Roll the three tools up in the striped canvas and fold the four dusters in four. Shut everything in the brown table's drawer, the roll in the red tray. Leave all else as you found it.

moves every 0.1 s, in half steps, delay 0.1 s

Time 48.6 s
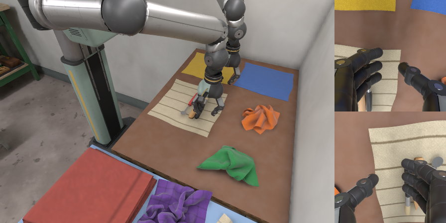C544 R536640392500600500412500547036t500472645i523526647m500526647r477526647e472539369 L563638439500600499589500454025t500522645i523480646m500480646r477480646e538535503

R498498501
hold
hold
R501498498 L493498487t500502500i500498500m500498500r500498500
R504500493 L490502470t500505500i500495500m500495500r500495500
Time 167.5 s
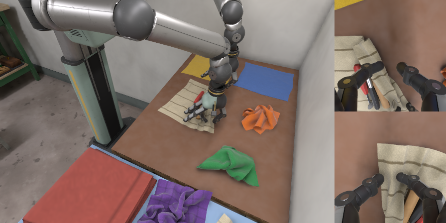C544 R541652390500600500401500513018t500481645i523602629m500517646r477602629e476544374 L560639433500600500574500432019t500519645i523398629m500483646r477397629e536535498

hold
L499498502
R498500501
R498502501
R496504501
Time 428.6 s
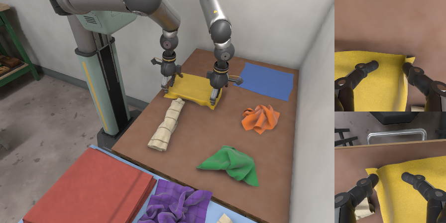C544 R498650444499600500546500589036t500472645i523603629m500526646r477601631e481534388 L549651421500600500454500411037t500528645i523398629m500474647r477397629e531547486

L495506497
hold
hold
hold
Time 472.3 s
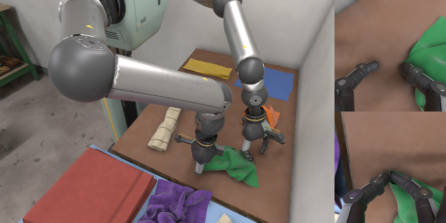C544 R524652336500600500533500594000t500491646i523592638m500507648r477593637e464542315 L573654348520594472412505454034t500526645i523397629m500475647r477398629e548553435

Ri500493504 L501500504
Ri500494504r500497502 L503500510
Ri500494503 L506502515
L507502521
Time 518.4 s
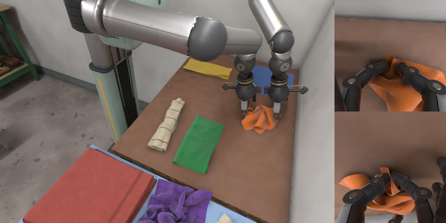C544 R582651404525596493543495590000t500492645i523578645m500506648r477578645e518552360 L614654399525596485451499413012t500519644i523402633m500489646r477398629e575547472

Lt500496500m500505500
L499504504m500505500
Lt500496500m500505500
L499506504t500496500m500505500
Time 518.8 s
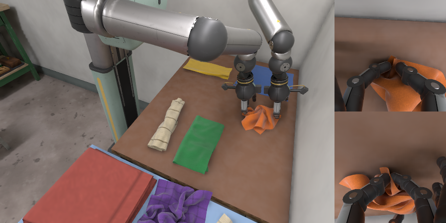C544 R582651404525596493543495590000t500492645i523578645m500506648r477578645e518552360 L614654399525596485451499413005t500517645i523402633m500494647r477398629e575547472

Lt500496500m500505500
Lt500496500
Lt500495500
L499506504
Lt500496499
Lt500494498i500497497m500510496r500501501
L500506506t500489495i500499500m500517491r500505505
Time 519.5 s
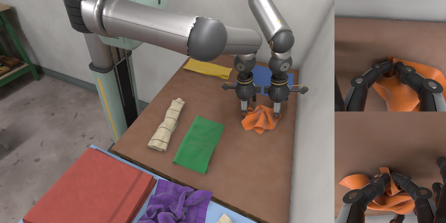C544 R582651404525596493543495590000t500492645i523578645m500506648r477578645e518552360 L613654399525596485451499413001t500515646i523402633m500497648r477398629e575547472

Lt500485493i500503502m500522487r500506505
L499504504i500505504r500506505
L499504504i500506505m500521488r500508506
Li500507505r500505504
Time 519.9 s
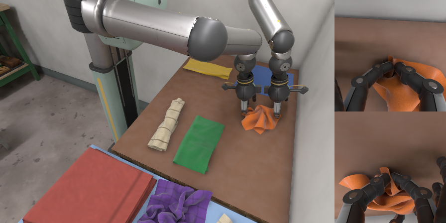C544 R582651404525597493543495590000t500492645i523578645m500506648r477578645e518552360 L613654399525596485451499413000t500515645i523405635m500498647r477406636e575547472

hold
L499506502r500501501
Li500504503
L499504502i500505503
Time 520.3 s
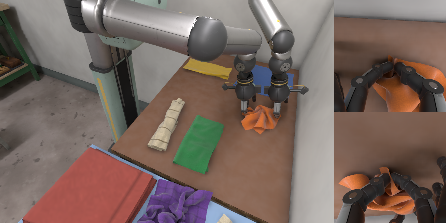C544 R582651404525596493543495590000t500492645i523578645m500506648r477578645e518551360 L613654399525596485451499413000t500515645i523411640m500498647r477410639e575547471

L498504501i500504502
Li500500499
L496506501t500486494i500501500
Li500504502
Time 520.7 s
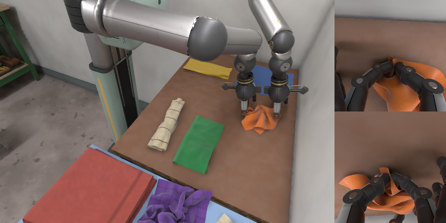C544 R582651404525596493543495590000t500492645i523578645m500506648r477578645e518552360 L613654399525596485451499413000t500515645i523415642m500498647r477412641e575547471

L496504501i500506503
hold
Li500504501
L496506499i500503501
hold
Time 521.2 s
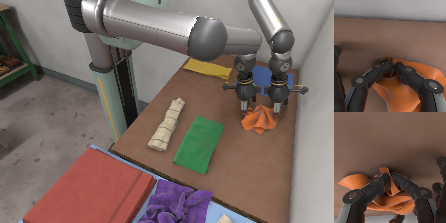C544 R582651404525596493543495590000t500492645i523578645m500506648r477578645e518552360 L613654399525596485451499413000t500515645i523422645m500498647r477412641e575547471

L496504501
hold
hold
hold
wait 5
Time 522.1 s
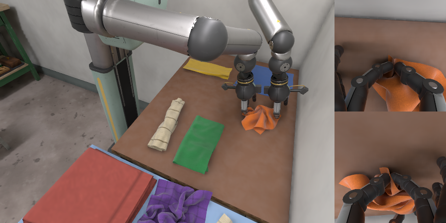C544 R582651404525596493543495590000t500492645i523578645m500506648r477578645e518551360 L613654399525596485451499413000t500515645i523422645m500498647r477412641e575547471

hold
hold
hold
hold
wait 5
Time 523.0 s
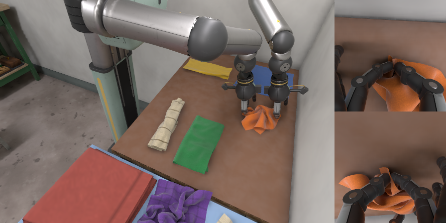C544 R582651404525596493543495590000t500492645i523578645m500506648r477578645e518551360 L613654399525596485451499413000t500515645i523422645m500498647r477412641e575547471

hold
R492492502500496500500 L491498506499496498500
R485482504498490501500 L485492514498492499500
R477472506498486501500 L479482524497490497500
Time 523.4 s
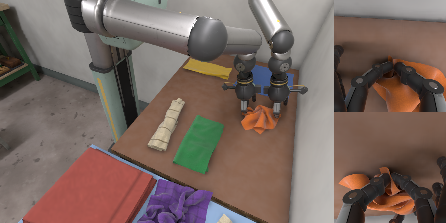C544 R581651404525597493542495591000t500492645i523578645m500506648r477578645e518551360 L613654399526596485452499412000t500515645i523422645m500498647r477412641e575547472

R471468508499482502500 L475474529495486495500t500489496m500516492
R471466508497478503500 L473472532495484495500t500493497m500511495
R472468505497478503500 L475474531495484495500i500499500
R476472502497480503500 L478478528495484495500i500498499
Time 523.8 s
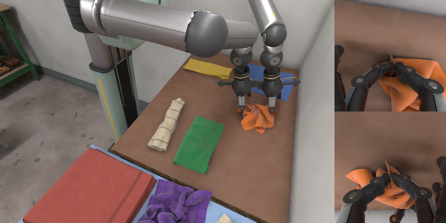C544 R576645405525597495529498596000t500493645i523578645m500506648r477578645e516546356 L608649405530594485461497408000t500515645i523422645m500498647r477412641e578543480

R479474499497480503500 L480480526495484495500r500498499
R483478498497480503500 L482480525494482500500
R485480498495482503500 L484482525495482503500
R485480498495482503500 L485484522495480503500i500499500
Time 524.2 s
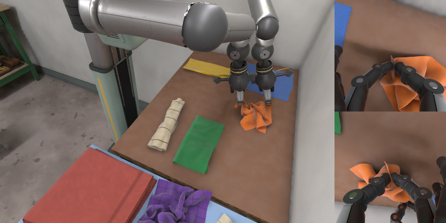C544 R572639405524597496514501599000t500493645i523578645m500506648r477578645e514542353 L604645411534593485473494404000t500516645i523421644m500498647r477411640e579541487

R487480497495482503500 L486484524495480503500
R486482495495482503500e498480501 L485484522495480503500
R486484495495482505500e499478502 L487484522495480503500
R488484493495482505500 L489486520495480503500
